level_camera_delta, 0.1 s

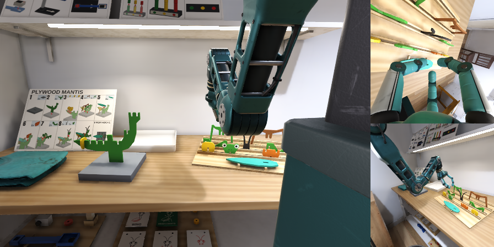R 198 152 672, 62 77 13, 75 -54 -37, 26, tips 0 -22 153, 18 11 152, -19 11 152. Base. Camera 1073, 0 24 97, 100 0 0

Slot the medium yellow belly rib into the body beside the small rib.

R556516502500517497500t500500500i499500500m500500500 B500500500
